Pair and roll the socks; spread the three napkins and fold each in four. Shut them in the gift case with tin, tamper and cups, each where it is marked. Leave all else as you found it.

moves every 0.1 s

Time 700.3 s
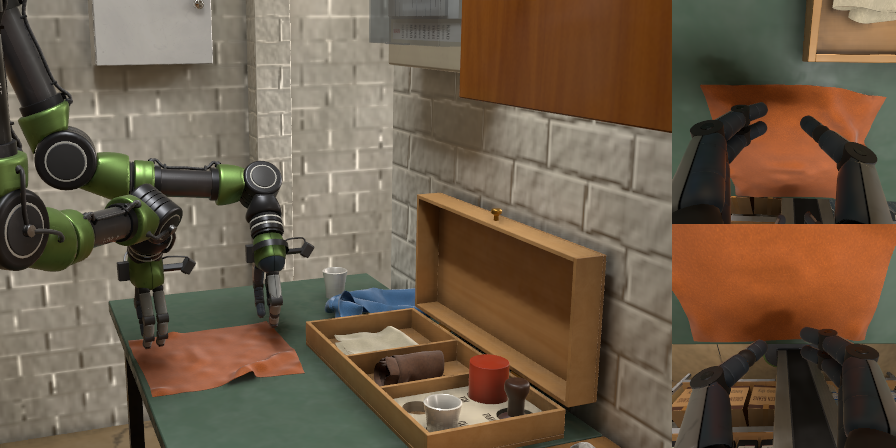C513 R421632607502600498542498409036t500473646i512526646m488526647e395562512 L472632632500600502530502405036t500527646i512474647m488474647e385558625

R498507507499510501500 L512509492500491501500
R499504504 L506505494
L503502497
hold
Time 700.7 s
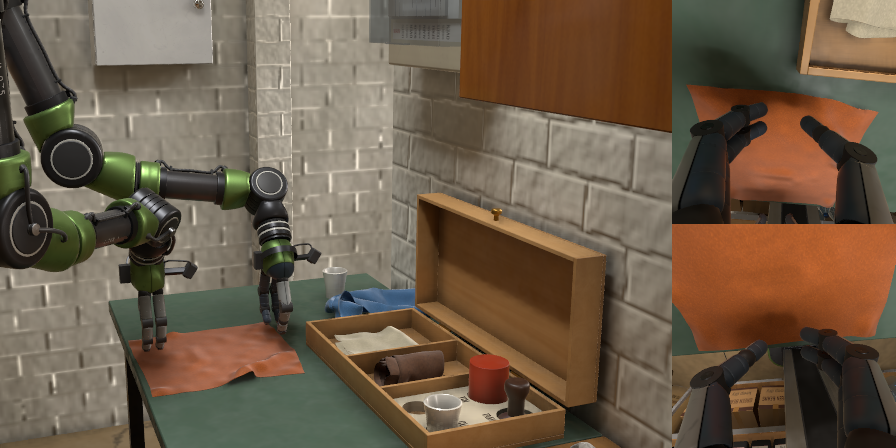C513 R421634608501600497536497407036t500473646i512526646m488526647e396562514 L475634630499600502536502407036t500527646i512474647m488474647e388557625

hold
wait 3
R499499499 L498499499
R498499498
hold
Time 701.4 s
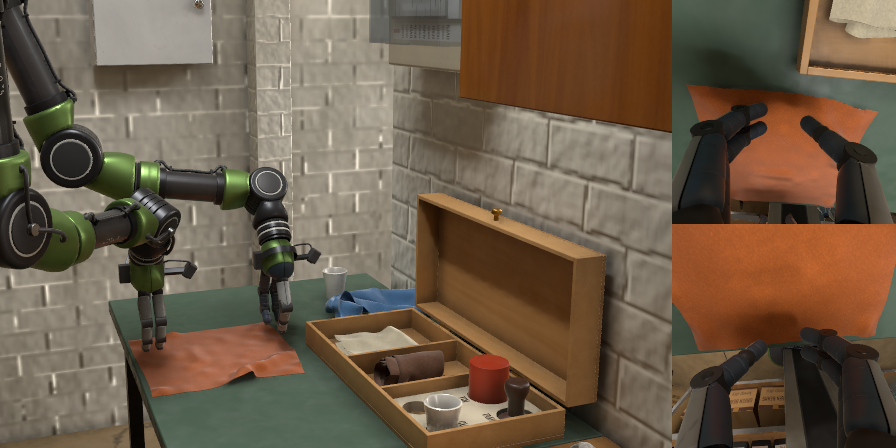C513 R421634608501600498536497407036t500473646i512526646m488526647e396562514 L475634630499600502536502407036t500527646i512474647m488474647e387557624

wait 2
L499499500
hold
R500501500 L499500500
R500505499 L499505499
R499511499 L499510499
